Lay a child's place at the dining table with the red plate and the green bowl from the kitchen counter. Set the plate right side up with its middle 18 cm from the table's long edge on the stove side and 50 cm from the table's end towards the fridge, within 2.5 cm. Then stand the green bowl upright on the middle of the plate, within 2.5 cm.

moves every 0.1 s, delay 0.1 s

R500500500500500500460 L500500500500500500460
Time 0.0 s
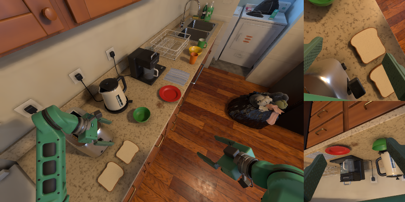C553 R565634287467574558420511441104e538618174 L452641303549586515530500405104e428629210

R500502504503498499460 L508503504500500500460
R499506510506495497460 L519507510500500500460
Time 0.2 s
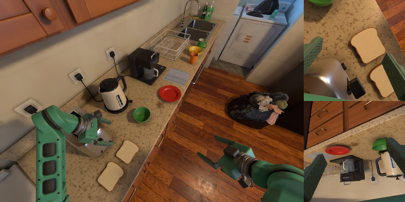C553 R565634287467574559420511441104e538618174 L453641304549586515530500405104e428629210

R499510516510493494500 L527510515500499501500
R498511520513492493460 L529510516499496503500
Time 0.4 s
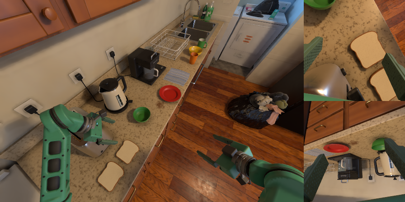C553 R565635289466572561423517438094e538619174 L458643306549586515530500405103e427630211

R498512521513491492462 L526510514498493505460
R499513522513491491500 L521509513497489507460
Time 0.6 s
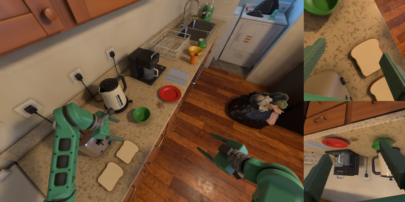C553 R564637293466568565427524436081e538621175 L462644309547587516532500405093e427631214

R499512522514492490500 L517508512498487508460
R498513521514493489500 L516508511498486509465
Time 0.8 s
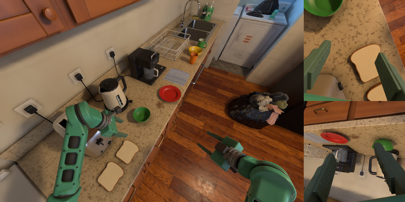C553 R564641298466563570435538434058e538623175 L468647312539590517541500409071e427632217

R499512521513494489500 L517509512500486509500
R500512521513495488500 L518508513502486508500
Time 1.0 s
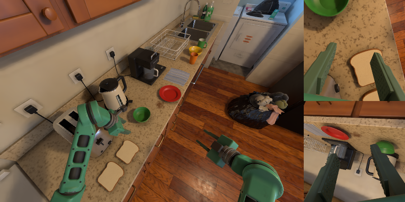C553 R564643303468559574442549435052e538625176 L471649314531593520550502413053e427632220

R500513521513496487500 L518508514503486508500
R499513520512496486500 L519508514505486507500
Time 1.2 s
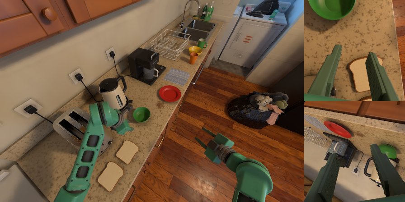C553 R564646307470554578449560439052e538626176 L475651317523594524559506419041e428632222

R500512520511496486500 L520508515507486506500
R500512519511497485500 L521508515508486504500
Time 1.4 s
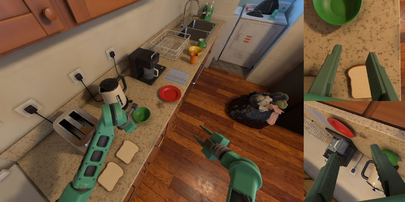C553 R564649312473551582458570443052e538628176 L479652320516594530566513426041e430633225

R500513518510498485500 L521507516510487502500
R500513518509498484500 L520508517511488501500
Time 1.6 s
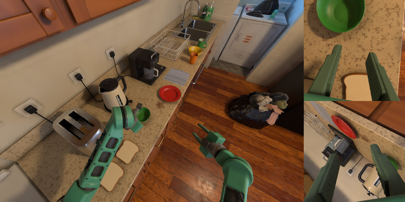C553 R564651316476547585467579448052e537629177 L484654324509592537573519434041e431633227

R500513518509499484500 L520510517512489500500
R501514517509499483500 L521511518514490498500
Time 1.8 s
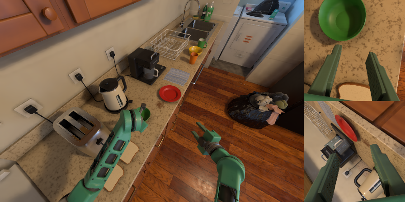C553 R564654320480544588477585452052e537630178 L488656328505589545578525442041e433634227

R500514515508499484500 L518513517514492496500
R501514514507500484500 L515514516513494494500
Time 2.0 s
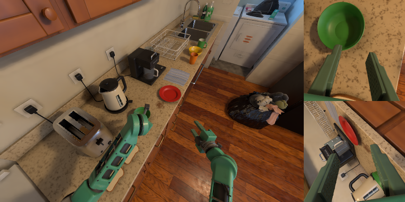C553 R564657323485540590488590458052e537631179 L492658331503584554582529451041e434635228

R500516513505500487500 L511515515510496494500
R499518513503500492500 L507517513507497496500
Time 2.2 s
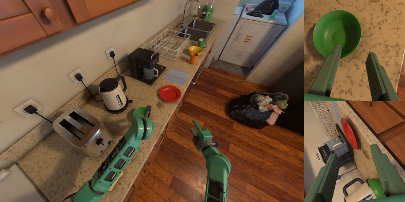C553 R564660326489537592499593462052e537632180 L495661335504579562585530457041e433636227

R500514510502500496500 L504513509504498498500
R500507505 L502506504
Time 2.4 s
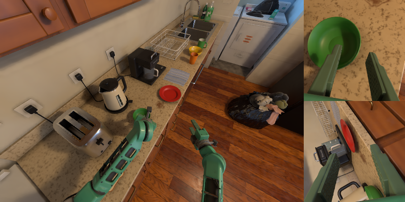C553 R564664329491536593503593464052e537632181 L496665337504576565587530460041e433637226

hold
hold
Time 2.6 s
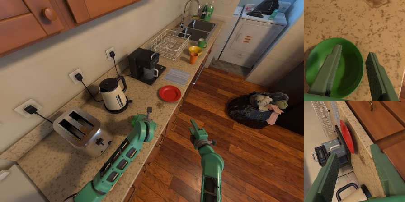C553 R564665330491536593504593465052e537632182 L497666338504575566587529460041e433637226

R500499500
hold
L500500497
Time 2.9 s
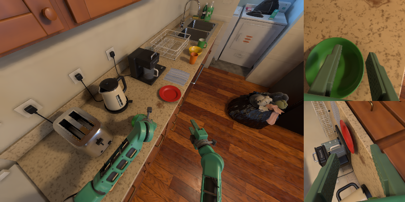C553 R564665330491536593504593465052e537632182 L497666338504575565587529460041e433637226

L499500485500502500500
L499500473500503500500
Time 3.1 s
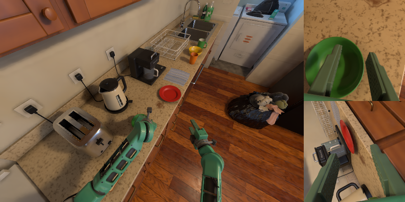C553 R564665330491536593504593464052e537632182 L496666337505575566587529460041e433637226

L498500469500503500500
L499500474500502500500
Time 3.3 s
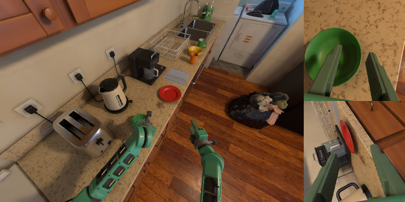C553 R564665330491536593504593464052e537632183 L496666330506575565586529458041e430637222

L499500486
hold
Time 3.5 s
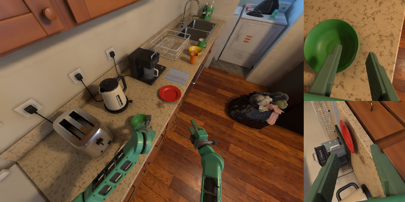C553 R564665330491536593504593464052e537632183 L496666325507575565585529457041e427638219

L500500500
hold
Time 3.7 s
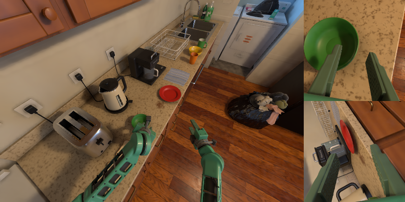C553 R564665330491536593504593464052e537632182 L496665325507575565585529457041e426638218

L500502501
L501511505
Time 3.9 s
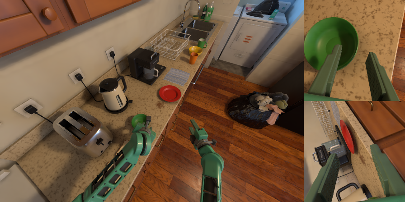C553 R564665330491536593504593464052e537632182 L496666325507575565585529457041e426638218

L501521508
L502525511
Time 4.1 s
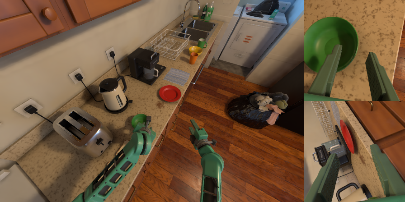C553 R564665330491536593504593464052e537632182 L496669326507576565585529457041e426638219

L502523513
L501518512
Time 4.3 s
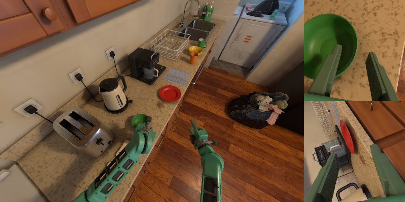C553 R564665330491536593504593464052e537632182 L496673328507576565585529457041e427638219

L501514510
L501511508
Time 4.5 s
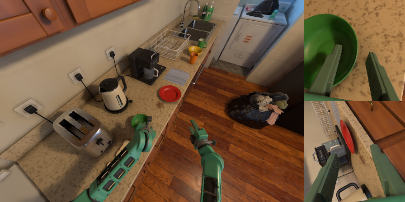C553 R564665330491536593504593464052e537632182 L497677331507575565585530457041e428638221

L501507507
L500504504
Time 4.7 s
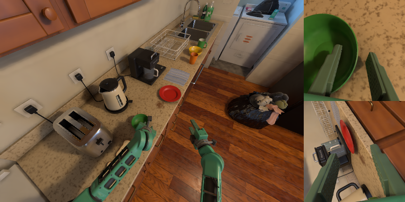C553 R564665330491536593504593464052e537632182 L497680333507575565585529457041e429639221

hold
hold
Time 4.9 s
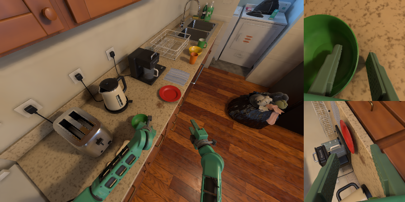C553 R564665330491536593504593464052e537632182 L497680334507575565585529457041e429639222

L500500500500500500460
hold
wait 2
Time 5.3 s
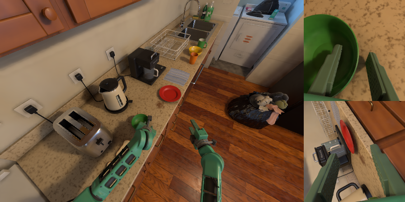C553 R564665330491536593504593464052e537632182 L497680334507575565585529457040e429639222

hold
hold
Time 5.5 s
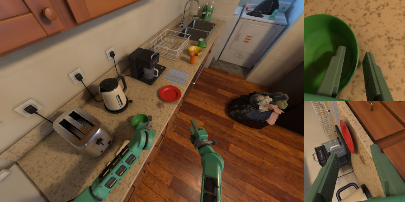C553 R564665330491536593504593464052e537632182 L497680334507575565585529457030e429639222

hold
hold
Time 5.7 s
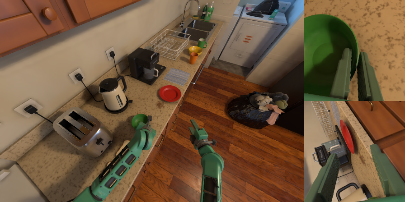C553 R564665330491536593504593464052e537632182 L497680334507575565585529457012e429639222

hold
hold
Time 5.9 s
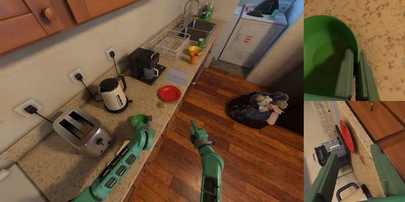C553 R564665330491536593504593464052e537632182 L497680334507575565585529457006e429639222

hold
L501490499
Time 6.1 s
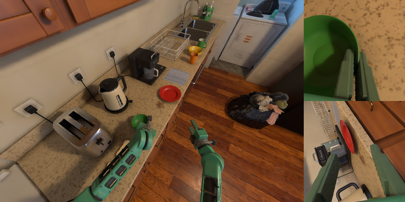C553 R564665330491536593504593464052e537632182 L497680334507575565585529457006e429639222

L502474498
L509464490500503500500
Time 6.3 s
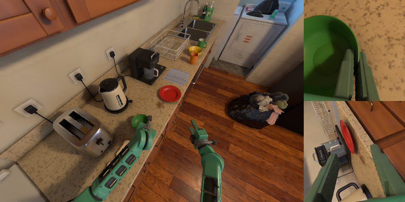C553 R564665330491536593504593464052e537632182 L497679333507575565585529457006e429639222

L520465478500508500500
L530472467500511500500
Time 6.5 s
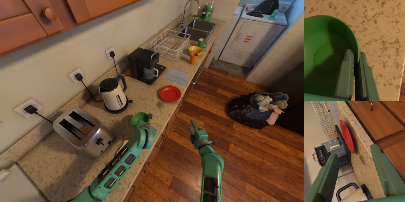C553 R564665330491536593504593465052e537632182 L499671332508575565585529455006e430638222

L536478461500513500500
L537483460500514500500
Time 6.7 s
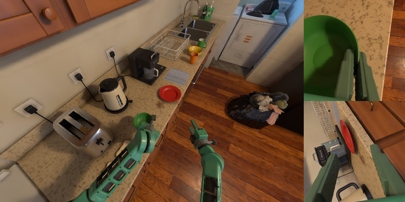C553 R564665330491536593504593464052e537632183 L505665325513575564581529449006e429637221

L537484459500514500500
L534485462499513500500
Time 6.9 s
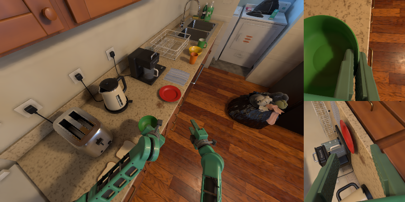C553 R564665330491536593504593464052e537632183 L510662319518575563577530443006e428637220

L530487467499511500500
L521491478500507500500
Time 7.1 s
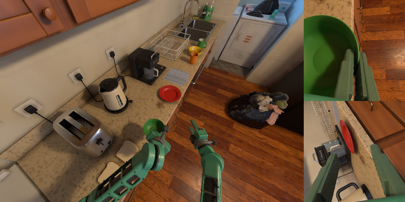C553 R564665330491536593504593464052e537632183 L520658308525575561569530434006e428637220

L509496490500503500500
hold
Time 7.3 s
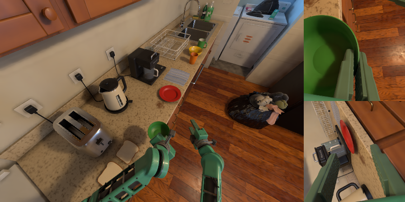C553 R564665330491536593504593464052e537632183 L525656303529575559565530430006e429637220

hold
hold
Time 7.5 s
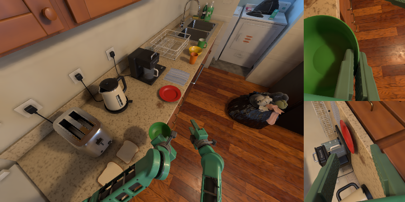C553 R564665330491536593504593464052e537632182 L525656302529576559565529430006e429637220

hold
B501500501
B510502508
